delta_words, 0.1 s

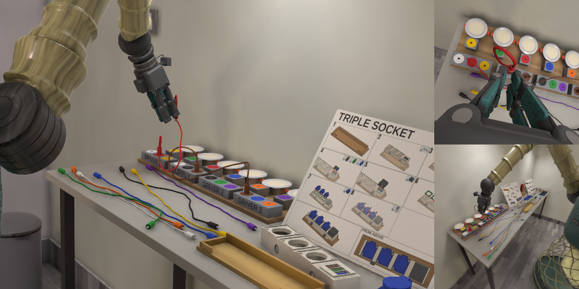R -122 391 1956, 38 89 25, 56 -1 -83, 12. Camera 1422, 1 24 97, 100 -4 0

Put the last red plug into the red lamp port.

R right 29 down 22 away 30 tipaway 0 close 12
